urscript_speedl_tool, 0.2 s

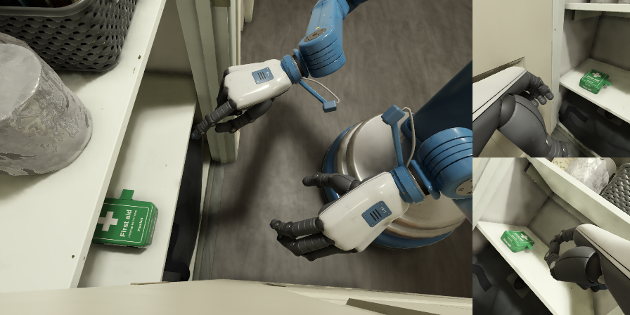R -30 582 349, -45 88 -14, -83 -48 -28, 0, tips 46 111 134, 41 156 172, 8 57 91, -14 54 84, -31 53 77. L 119 548 141, -48 82 31, 59 4 80, 101, tips 22 -5 177, 30 -127 178, 6 -127 178, -18 -128 173, -39 -130 154. Camera 745, -1 91 41, 100 1 0

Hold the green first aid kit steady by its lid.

speedl(in_tool([0.002, -0.011, 0.025, 0.00, 0.00, 0.00]), a=5) # right
rq_move(255) # right
set_thumb([0.000, 0.000, 0.000]) # right
set_index([0.000, 0.000, 0.000]) # right
set_middle([0.000, 0.000, 0.000]) # right
set_ring([0.000, 0.000, 0.000]) # right
set_little([0.000, 0.000, 0.000]) # right
speedl(in_tool([-0.015, -0.002, 0.020, 0.00, 0.00, 0.00]), a=5) # left
rq_move(67) # left
set_thumb([0.000, 0.000, 0.000]) # left
set_index([0.000, 0.000, 0.000]) # left
set_middle([0.000, 0.000, 0.000]) # left
set_ring([0.000, 0.000, 0.000]) # left
set_little([0.000, 0.000, 0.000]) # left
